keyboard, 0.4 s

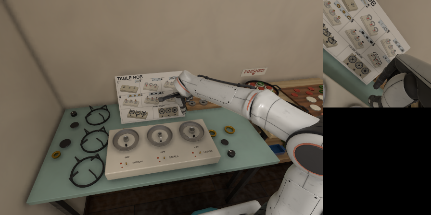R 116 593 651, 23 97 3, -14 0 99, 7, tips 21 46 177, 22 87 178, 9 62 106, -14 57 93, -30 56 85. Base. Camera 762, 0 67 74, 100 0 0

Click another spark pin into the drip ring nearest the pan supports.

> d41 f4 w30 i1 q16 l4
